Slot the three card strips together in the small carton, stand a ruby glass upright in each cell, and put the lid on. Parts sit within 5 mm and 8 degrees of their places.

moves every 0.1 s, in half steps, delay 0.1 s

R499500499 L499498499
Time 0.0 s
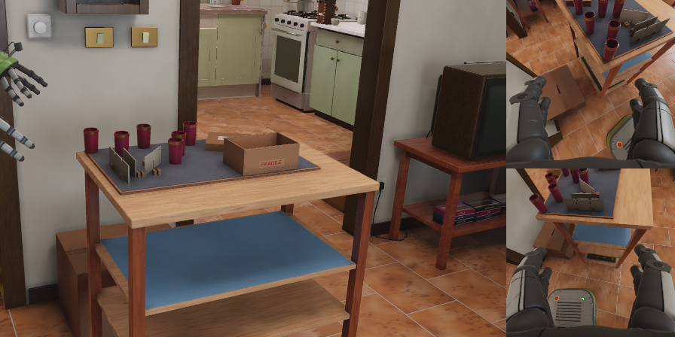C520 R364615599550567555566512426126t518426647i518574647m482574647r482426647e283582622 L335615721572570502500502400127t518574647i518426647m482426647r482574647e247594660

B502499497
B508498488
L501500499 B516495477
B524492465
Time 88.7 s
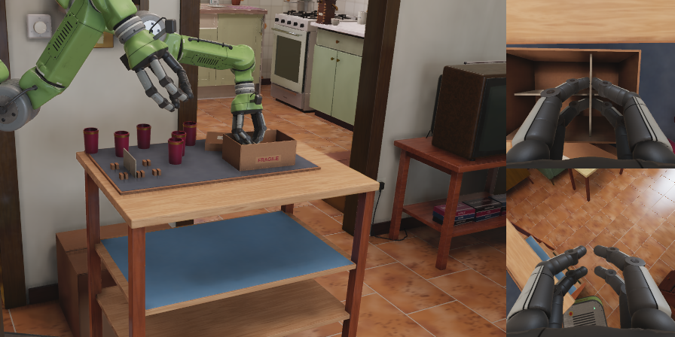C520 R467575555561578486474502403010t518487647i518513646m482513646r482487646e379585564 L506639700516594470411501455000t518506646i518494645m482494645r482507645e428557690

L496498499
L496494499
L497492500
L499490499
hold
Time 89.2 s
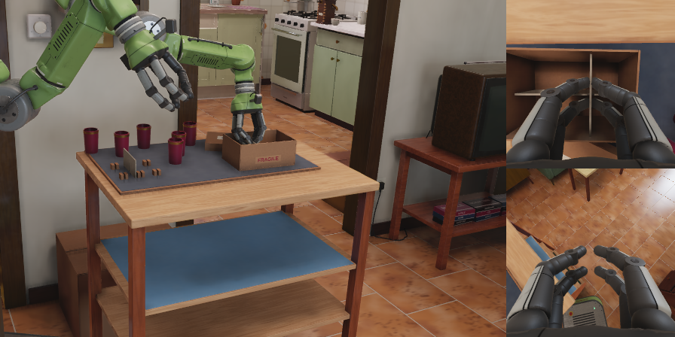C520 R468575555561578486474502403010t518487647i518513646m482513646r482487646e379585564 L506639700516594469411501455000t518506646i518494645m482494645r482507645e428558690

L497494497500500500500i500532479r500467478
L497500497
L497506497
L496508499
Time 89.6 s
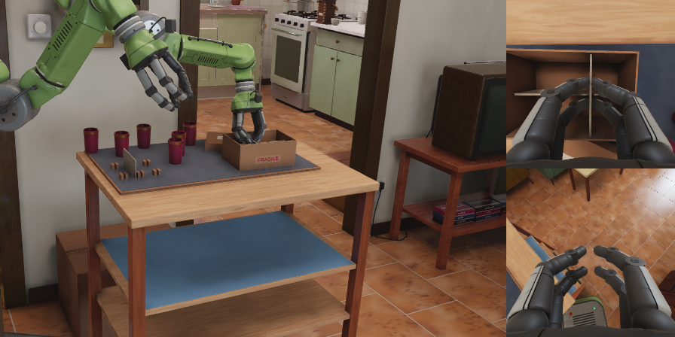C520 R467575555561578486474502403010t518487647i518513646m482513646r482487646e379585564 L506638700516594469411500455000t518506646i518494645m482494645r482506645e428557690

L496508499
L496510499
L497512497
L497514497
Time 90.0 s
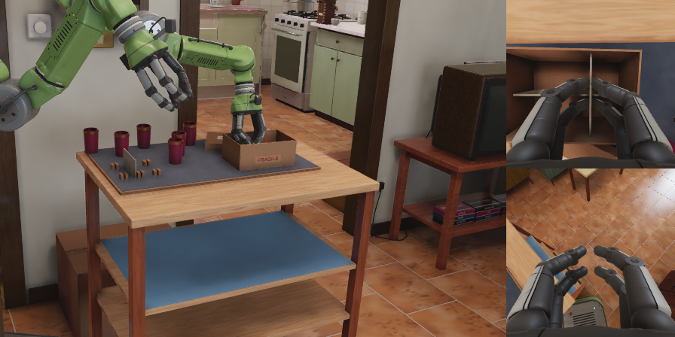C520 R467575555561578486474502403010t518487647i518513646m482513646r482487646e379585564 L506640700516594469411501455000t518506646i518494645m482494645r482506645e428557690

L496514499
L496510499
L496508499
hold
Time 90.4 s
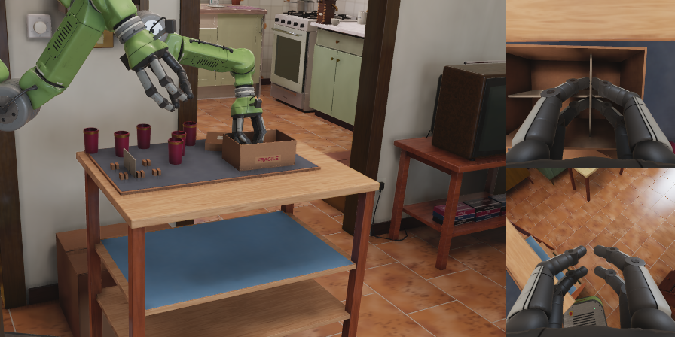C520 R467575555561578486474502403010t518487647i518513646m482513646r482487646e379585564 L506642700516594469411501455000t518506646i518494645m482494645r482507645e429557690

hold
hold
L496512499
L494520497500500503500
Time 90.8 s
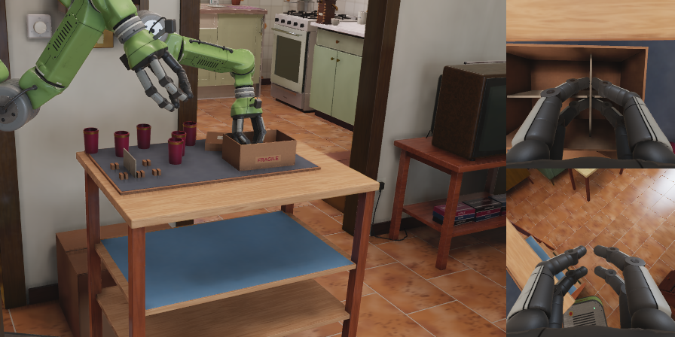C520 R467575555561578486474502403010t518487647i518513646m482513646r482487646e379585564 L506642700516594469411501455000t518506646i518494645m482494645r482507645e429557690

L493526496
L490534496499500504500
L490538496
L490542496
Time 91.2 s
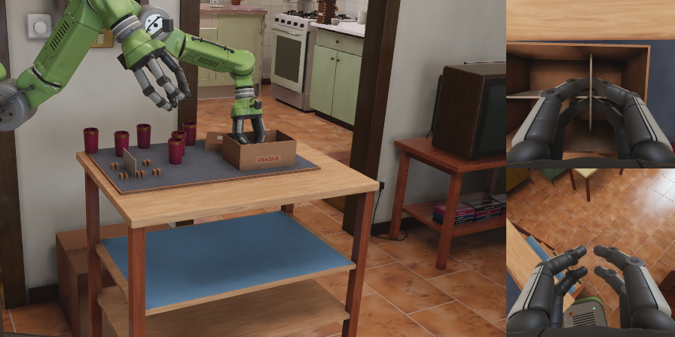C520 R466574554562578486474503403010t518487647i518513646m482513646r482487646e379585564 L506643700516594469411500455000t518506645i518494645m482494644r482507645e433554692

hold
hold
L489530495e484534490
L489520495500500503500
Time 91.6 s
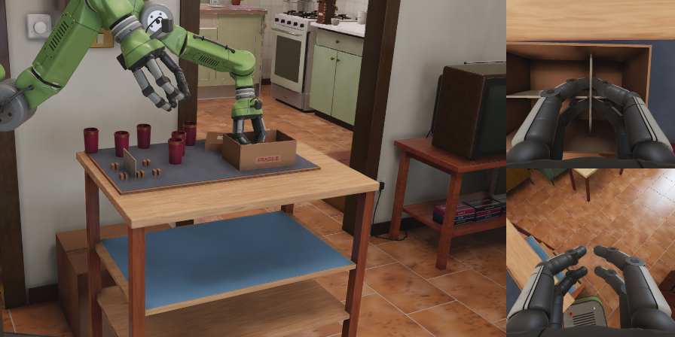C520 R466574554562578486474503403010t518487647i518513646m482513646r482487646e379585564 L506643701516594469411500455000t519506645i518494645m482495644r482507645e434551693

L491510494
L493502496501500501500
L494500494
L494498494
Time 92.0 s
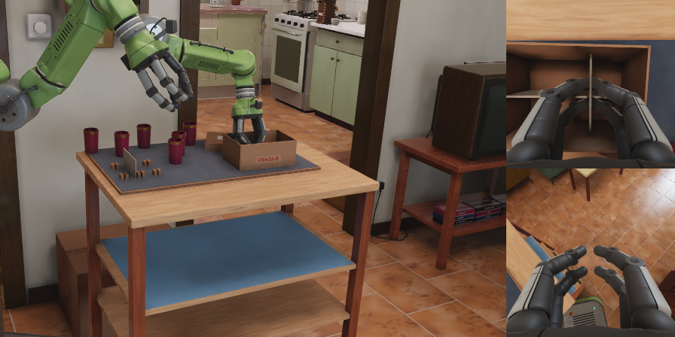C520 R468575555561578486474502403010t518487647i518513646m482513646r482487646e380585564 L506643701516594469411500455000t518506645i518494645m482494645r482506645e429559691

hold
hold
hold
hold
L496494499
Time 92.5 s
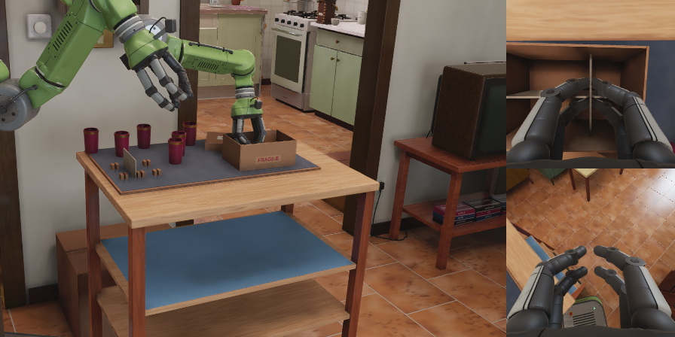C520 R467575555561578486474502403010t518487647i518513646m482513646r482487646e379585564 L506643700516594469411500455000t518506645i518493645m482494645r482506645e429560690

L496490499
L497488497
L499488499
Le504480501
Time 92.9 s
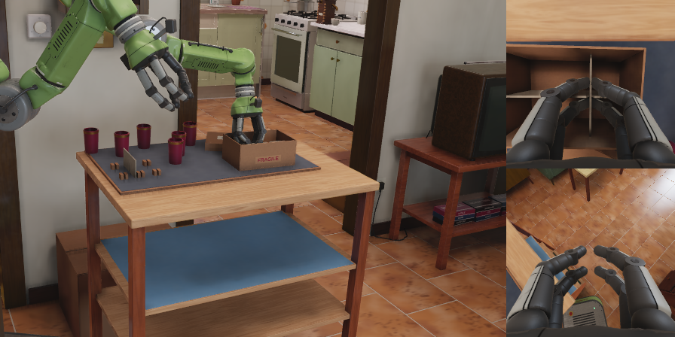C520 R467575555561578486474502403010t518487647i518513646m482513646r482487646e379585564 L506641700516594469411500455000t518506645i518493645m482494645r482506645e428561690

Re503502500 L496496499e504482501
hold
hold
L497498497500502500500
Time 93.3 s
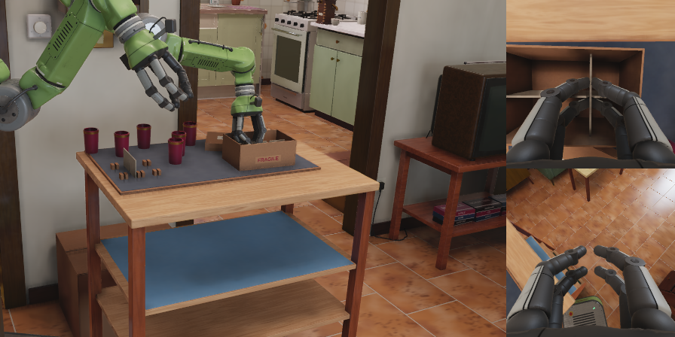C520 R467575555561578486474502403010t518487647i518513646m482513646r482487646e379585564 L506641700516594469411500455000t518506645i518493645m482494645r482506645e428559690

L497500497500504500500
L496502499
L496504499
L496506499
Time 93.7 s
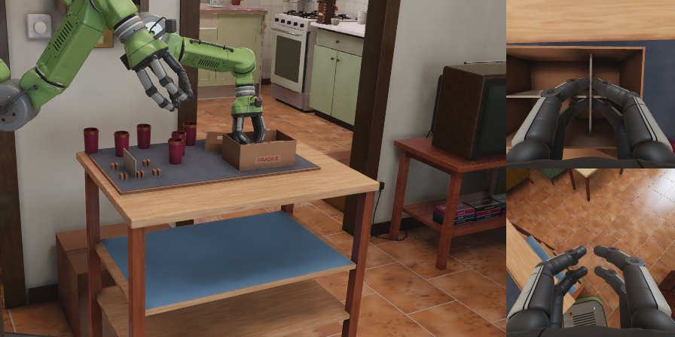C520 R467575555561578486474502403010t518487647i518513646m482513646r482487646e379585564 L506642700515594469410500457000t518506645i518493645m482494645r482506645e429558690

L497506497
hold
hold
Lt500482490i500526485m500525485r500474485
L497496497t500494497i500509496m500509496r500491496
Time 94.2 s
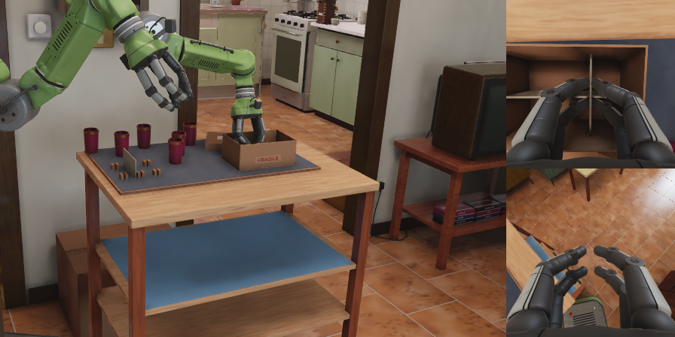C520 R467575555561578486474502403010t518487647i518513646m482513646r482487646e379585564 L506643700515594469410500457000t518506645i518494645m482494645r482506645e430558691

Lt500501500i500499500m500499500r500501500
Lt500501500i500499500m500499500
Lt500501500i500499500m500499500r500501500
L496494499t500502500i500498500m500498500r500501500
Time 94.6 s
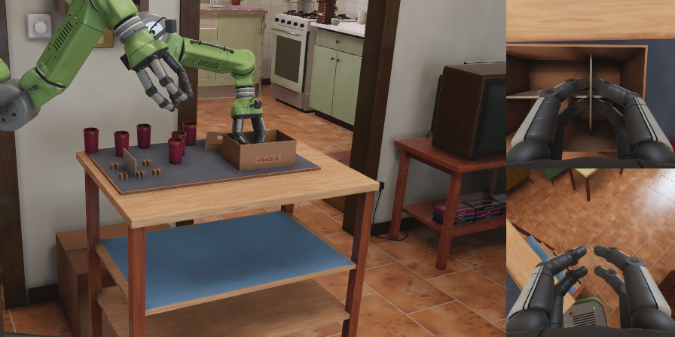C520 R468575555561578486474502403010t518487647i518513646m482513646r482487646e379585564 L506643700515594469410500456000t518508646i518491646m482492645r482509646e429558690

L496482499r500502499
L496468499501502499500
L487448493501512499500t500502500r500501500
L474434489500526500500t500502500i500498500m500498500r500502501
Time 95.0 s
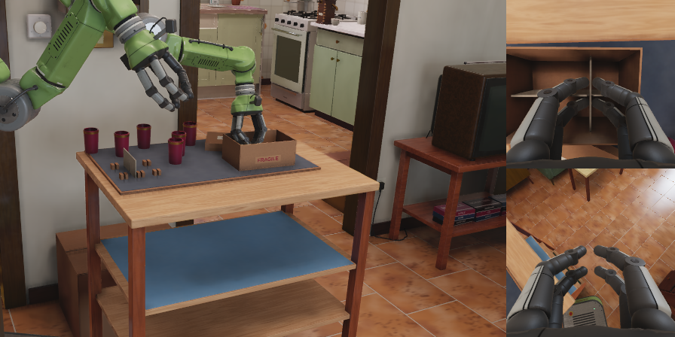C520 R468575555561578486474502403010t518487647i518513646m482513646r482487646e379585564 L506639700515594469410500457004t518510646i518490646m482490645r482510645e428559690

L452440478499548501500t500502500m500498500
L432456470499572501500i500498501m500498501
L423470465499584501500m500498501r500501501
L420478465499586501500t500501501
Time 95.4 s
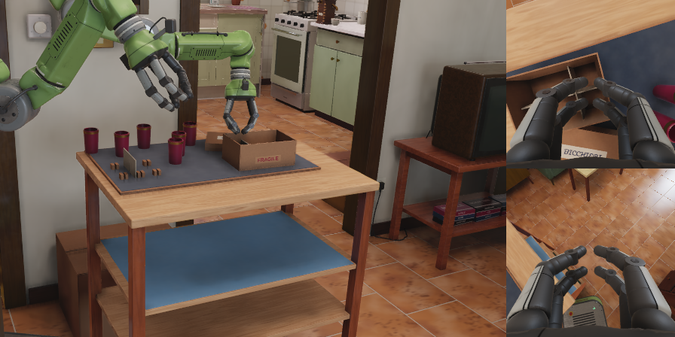C520 R467575555561578486474502403010t518487647i518513646m482513646r482487646e379585564 L496627696504594466400501490008t518512646i518488646m482489646r482512646e423560687

L420484465499586501500
L419488463500586503500
L419492463500586503500
L420494462500588503500
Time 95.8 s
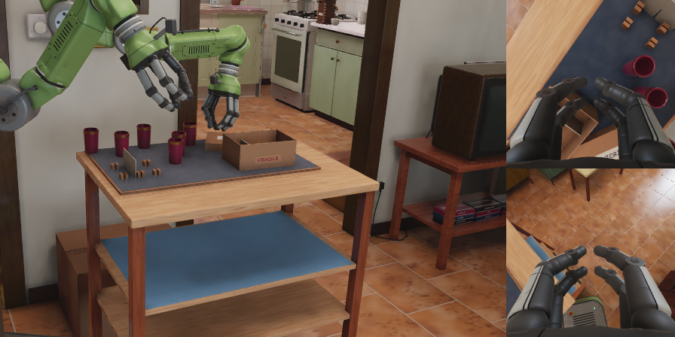C520 R468575555561578486474502403010t518487647i518513646m482513646r482487646e379585564 L479624689483594471414501551010t518513647i518487647m482487646r482513647e416563681

L419496460500588503500
L417496462499586501500
L417498462499586504500
L419500463500586503500
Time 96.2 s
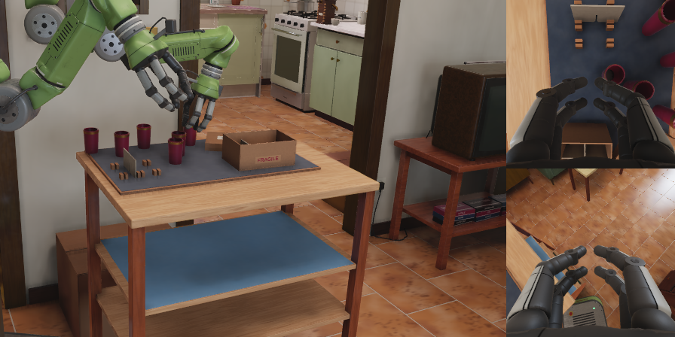C520 R467575555561578486474502403010t518487647i518513646m482513646r482487646e379585564 L461623681470594487463500593010t518513647i518487647m482487646r482513647e405566672

L417502462500586503500
L416504463500586503500
L416506463500586503500
L419510463500582503500
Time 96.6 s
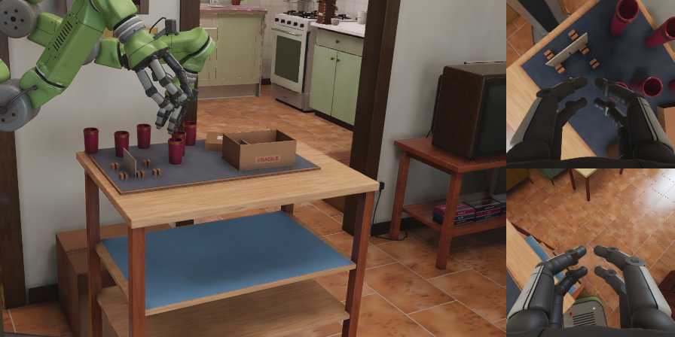C520 R467575555561578486474502403010t518487647i518513646m482513646r482487646e379585564 L444623674468594509526499597010t518513647i518487647m482487646r482513647e387568664

L423514467500578503500
L427520472500572503500
L439528477500560503500
L452534481499546501500
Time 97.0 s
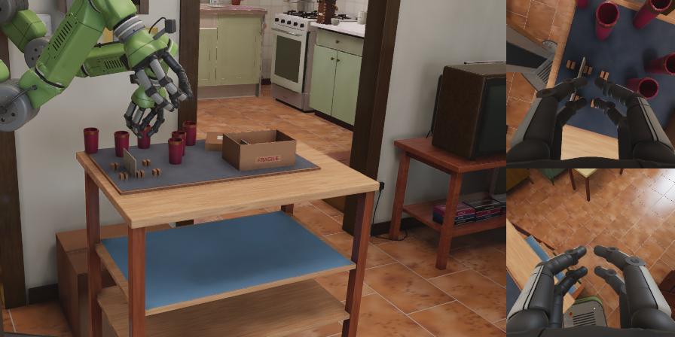C520 R467575555561578486474502403010t518487647i518513646m482513646r482487646e380585564 L427625667478594527576499565010t518513647i518487647m482487646r482513647e365576662

L472534489499526501500
L487530496499512501500
L497518500
L499508499
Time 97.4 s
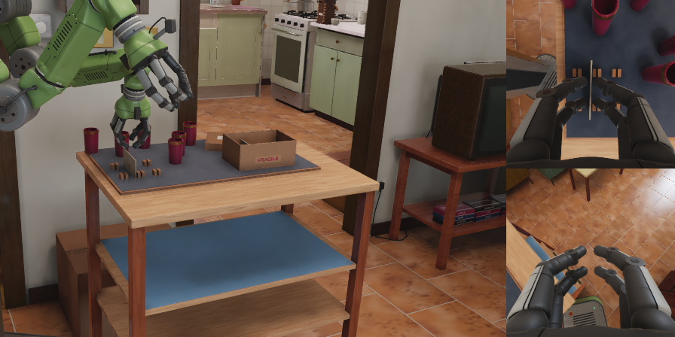C520 R467575555561578486474502403010t518487647i518513646m482513646r482487646e380585564 L421633665485594531589500546010t518513647i518487647m482487646r482513647e356583665

L499502499
hold
hold
hold
L499500501
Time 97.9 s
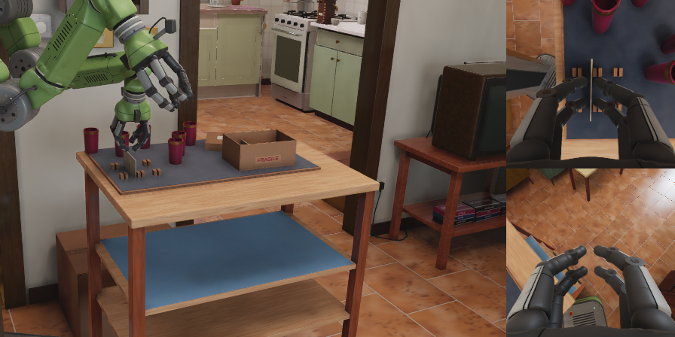C520 R467575555561578486474502403010t518487647i518513646m482513646r482487646e380585564 L421634665484594530589500546010t518513647i518487647m482487646r482513647e356583665

L500500503
L500500503
hold
hold
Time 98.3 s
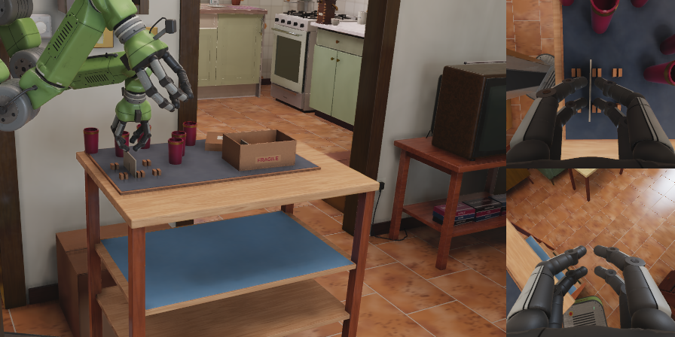C520 R467575555561578486474502403010t518487647i518513646m482513646r482487646e380585564 L421634665484594530589500546010t518513647i518487647m482487646r482513647e357584665

L497508500501500501500
L499516499
L500520500
L499522501501500499500e497504500
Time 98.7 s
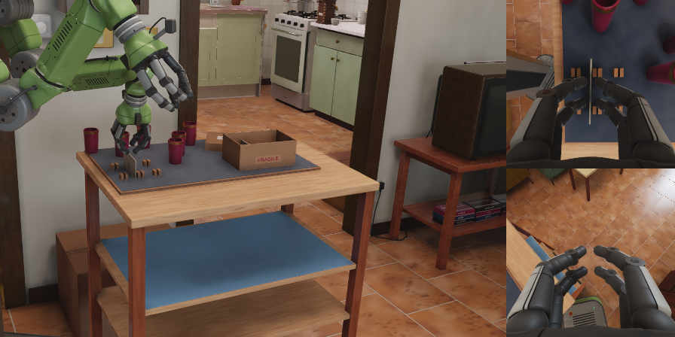C520 R467575555561578486474502403010t518487647i518513646m482513646r482487646e380585564 L421636665483594531589501546010t518513647i518487647m482487646r482513647e357584665

L497522500e496502501
L497522500
L497520500
L499516499
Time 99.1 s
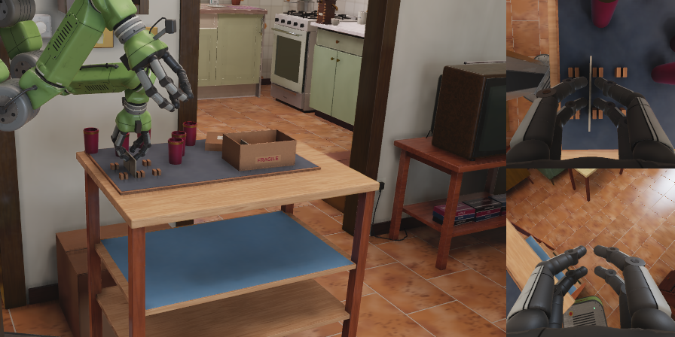C520 R467575555561578486474502403010t518487647i518513646m482513646r482487646e380585564 L421642665484594531589500546010t518513647i518487647m482487646r482513647e357586665

L500510500
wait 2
L497498500
Lt500496500i500503500m500502501r500497500
Lt500494500i500505500m500504501r500495500
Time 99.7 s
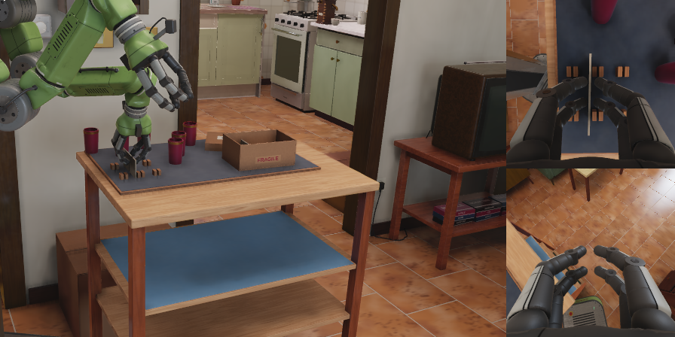C520 R467575555561578486474502403010t518487647i518513646m482513646r482487646e380585564 L421643665484594531589500546010t518513647i518487647m482487646r482513647e357586665

Lt500494500i500505500m500505500r500495500
Lt500494500i500506500m500506500r500494500
L497496500t500495498i500506497m500507497r500494497
L497484500t500486492i500520489m500520489r500481489
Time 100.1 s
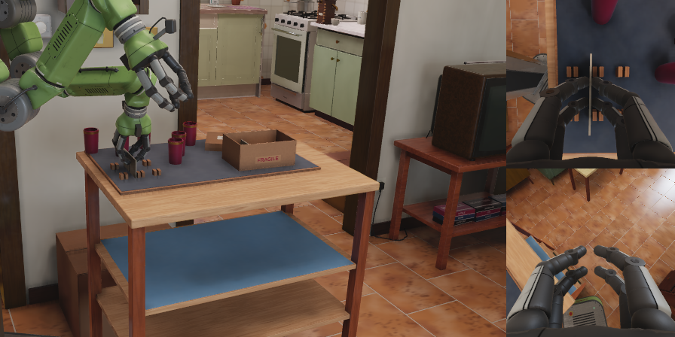C520 R467575555561578486474502403010t518487647i518513646m482513646r482487646e380585564 L421643665484594531589500546000t518507648i518491647m482491647r482508647e357586665

L499470501t500478486i500532479m500531479r500470480
L500454503t500476484i500535476m500534477r500467477
L503440506t500477485i500534477m500533478r500468478
L512434520r500468479
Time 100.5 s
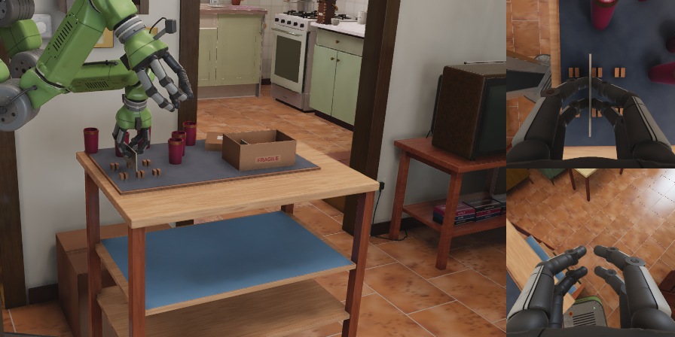C520 R467575555561578486474502403010t518487647i518513646m482513646r482487646e380585564 L421637665484594531589500546000t518505646i518493646m482494646r482506645e357584665

L523436534
L532442548500502500500
L541446559500504500500
L546450567
